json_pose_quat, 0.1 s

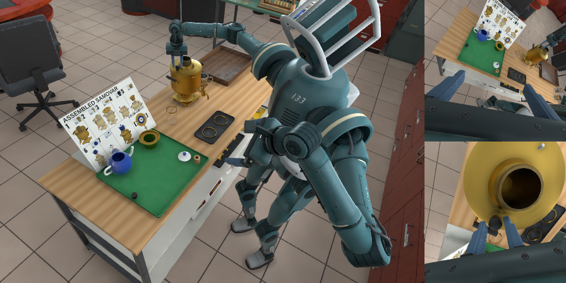R 334 -686 273, -1 1 -100, -97 25 1, 32. L 373 172 533, 28 -69 -66, -69 -62 36, 110. Base. Camera 648 611 1056, -28 -64 -72, -94 33 7
{"right": {"position": [0.334, -0.686, 0.273], "rotation": [0.003, 0.611, -0.792, -0.007], "gripper": 0.032}, "left": {"position": [0.373, 0.172, 0.533], "rotation": [0.307, 0.859, -0.306, 0.272], "gripper": 0.110}, "base": [0.000, 0.000, 0.000]}

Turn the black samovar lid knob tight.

{"right": {"position": [0.334, -0.687, 0.273], "rotation": [0.005, 0.776, -0.631, -0.006]}, "left": {"position": [0.373, 0.171, 0.533]}}
